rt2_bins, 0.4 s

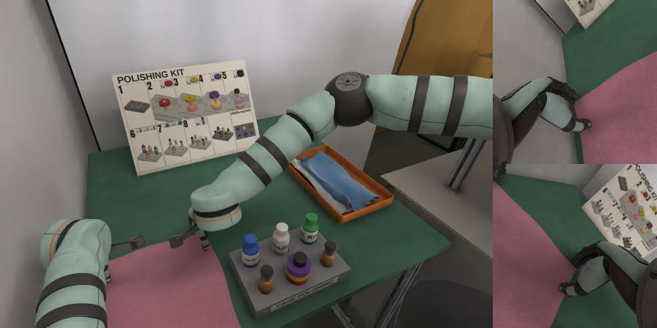R 577 -7 25, 0 0 -100, 89 -45 0, 42, tips 13 12 104, 18 66 105, 4 66 105. L 680 171 26, 0 -1 -100, -97 24 -1, 42, tips 13 -12 105, 18 -67 106, 4 -66 106. Base. Camera 237 272 532, 49 -65 -58, -80 -60 0

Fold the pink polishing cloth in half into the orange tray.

0 128 128 117 128 128 128 124 128 128 128 128 128 128 128 128 128 128 128 117 128 128 128 122 128 128 128 128 128 128 128 128 128 128 128 128
